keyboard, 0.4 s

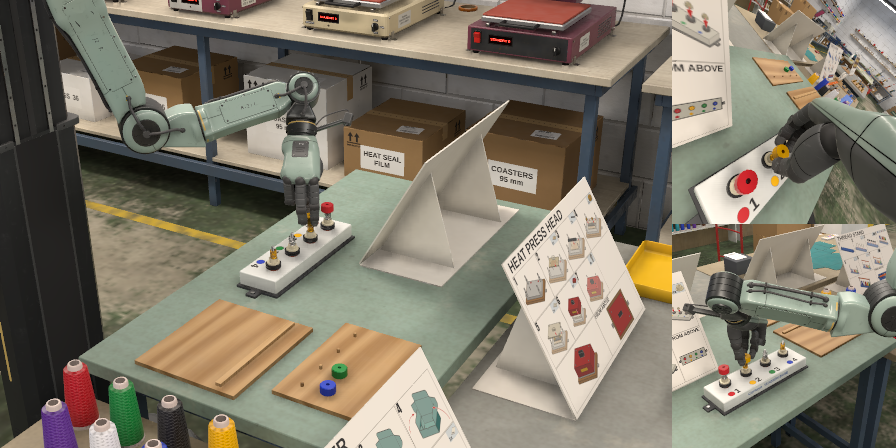R -71 888 1891, 0 100 0, -7 0 -100, 19, tips 19 38 149, 31 76 151, 8 76 150, -14 52 67. Base. Camera 988, -1 43 90, 100 2 0

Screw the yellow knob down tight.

> q3 z4 thumb 0 -6 1 index 0 6 1 middle 0 4 1
